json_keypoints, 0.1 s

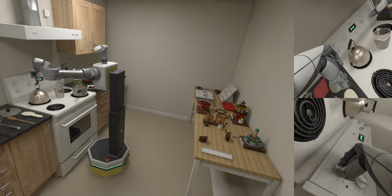R 922 -223 1067, 90 -10 -43, 9 100 -5, 15, tips 16 36 134, 26 62 136, 7 71 135, -11 43 72. L 590 395 1241, 0 0 -100, -96 30 0, 17, tips 16 -28 122, 18 -74 124, 7 -47 80, -11 -44 71. Base. Camera -872 1585 1772, 23 -90 -37, -96 -28 9
{"right": {"points": [814.8, -211.1, 1118.7, 920.9, -240.3, 1067.8, 923.9, -205.8, 1066.1], "thumb": [16.1, 35.7, 134.0], "index": [25.6, 61.6, 135.5], "middle": [7.1, 71.5, 135.3], "ring": [-11.1, 43.1, 71.6]}, "left": {"points": [590.0, 394.9, 1361.3, 573.0, 400.2, 1241.2, 607.9, 389.3, 1241.3], "thumb": [15.9, -27.5, 121.7], "index": [17.7, -73.8, 123.7], "middle": [6.7, -46.8, 79.9], "ring": [-10.8, -43.6, 71.3]}, "base": [0.0, 0.0, 0.000]}

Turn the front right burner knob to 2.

{"right": {"points": [814.7, -211.3, 1118.8, 921.0, -238.0, 1067.7, 923.6, -208.7, 1066.2], "thumb": [16.0, 38.0, 133.9], "index": [25.5, 57.9, 135.4], "middle": [6.6, 70.7, 135.3], "ring": [-11.1, 43.0, 71.6]}, "left": {"points": [590.0, 395.1, 1361.3, 572.9, 400.3, 1241.2, 607.8, 389.5, 1241.3], "thumb": [16.1, -28.4, 122.4], "index": [17.6, -74.3, 123.7], "middle": [7.1, -46.8, 80.0], "ring": [-10.8, -43.7, 70.9]}, "base": [-0.1, 0.0, 0.000]}
